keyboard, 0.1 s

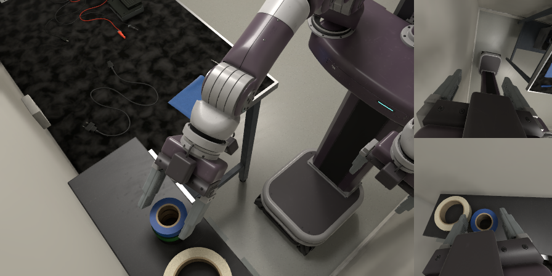R -83 538 171, -45 64 -62, -81 -1 59, 74. L 307 617 248, 0 100 0, -64 0 77, 94. Camera 606, -3 86 50, 100 3 0

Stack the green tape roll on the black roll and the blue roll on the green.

R> d8 r14 w7 z17
